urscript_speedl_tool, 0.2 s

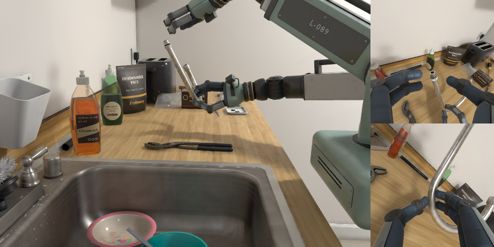R 38 204 1093, -97 17 17, -1 -72 70, 9, tips 0 -14 144, 12 13 146, -12 12 146. L -30 -9 1032, -69 50 52, 56 -8 82, 42, tips 0 34 134, 12 -25 131, -12 -24 131. Camera 1227, 0 25 97, 100 -1 0

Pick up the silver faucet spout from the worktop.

speedl(in_tool([-0.021, -0.029, -0.029, 0.04, 0.19, -0.39]), a=5) # right
rq_move(255) # right
set_thumb([0.000, 0.000, 0.000]) # right
set_index([0.000, 0.000, 0.000]) # right
set_middle([0.000, 0.000, 0.000]) # right
speedl(in_tool([0.015, -0.128, -0.129, -0.50, -0.24, 0.42]), a=5) # left
rq_move(188) # left
set_thumb([0.000, -0.017, 0.003]) # left
set_index([0.000, 0.000, 0.000]) # left
set_middle([0.000, 0.000, 0.000]) # left
